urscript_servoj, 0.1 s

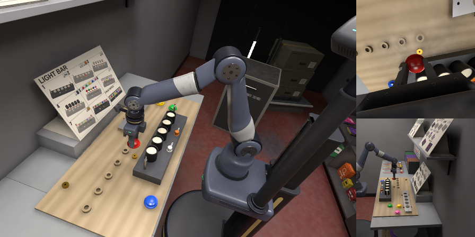R joints -15 35 83 0 62 11, 512 122 144, 0 -1 -100, 8 -100 1, 40. Torso joints 538. Base. Camera 266 674 795, 11 -77 -63, -95 -28 17
servoj([-0.2653, 0.6055, 1.4438, -0.0057, 1.0900, 0.1872])
rq_move(163)
set_torso([0.538])
set_base([0.000, 0.000, 0.0000])

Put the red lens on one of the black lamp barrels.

servoj([-0.2788, 0.4839, 1.5853, -0.0048, 1.0774, 0.2006])
rq_move(195)
set_base([0.000, 0.000, 0.0001])
